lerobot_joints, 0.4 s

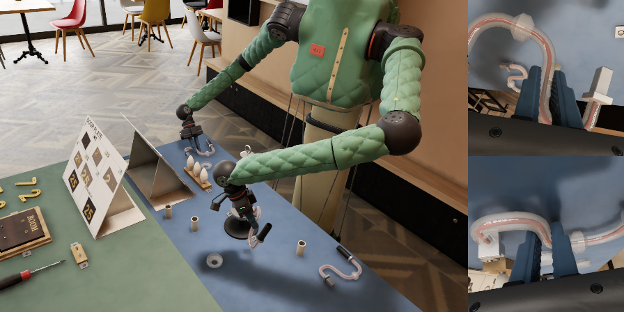R joints -44 39 21 108 87 -67 91, 333 -532 19, 23 60 -76, -94 35 0, 12. L joints 82 19 -112 86 -97 94 25, 747 73 180, -18 46 -87, -73 -66 -20, 12. Torso joints 900. Base. Camera 1525 493 1028, -69 -46 -55, -58 81 5
{"right_j1.pos": -43.6, "right_j2.pos": 39.1, "right_j3.pos": 21.1, "right_j4.pos": 108.0, "right_j5.pos": 86.9, "right_j6.pos": -66.6, "right_j7.pos": 91.3, "right_grip.pos": 11, "left_j1.pos": 81.7, "left_j2.pos": 19.4, "left_j3.pos": -111.8, "left_j4.pos": 85.9, "left_j5.pos": -96.7, "left_j6.pos": 94.5, "left_j7.pos": 24.6, "left_grip.pos": 11, "t1.pos": 899.9, "forward.pos": 0.0, "left.pos": 0.0, "turn_left.pos": 0.0}

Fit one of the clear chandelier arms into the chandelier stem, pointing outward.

{"right_j1.pos": -43.8, "right_j2.pos": 39.1, "right_j3.pos": 21.2, "right_j4.pos": 108.3, "right_j5.pos": 86.9, "right_j6.pos": -66.6, "right_j7.pos": 91.5, "right_grip.pos": 0, "left_j1.pos": 82.5, "left_j2.pos": 9.8, "left_j3.pos": -117.6, "left_j4.pos": 77.4, "left_j5.pos": -84.4, "left_j6.pos": 104.8, "left_j7.pos": 25.2, "left_grip.pos": 0, "t1.pos": 898.8, "forward.pos": 0.0, "left.pos": -0.1, "turn_left.pos": 0.0}
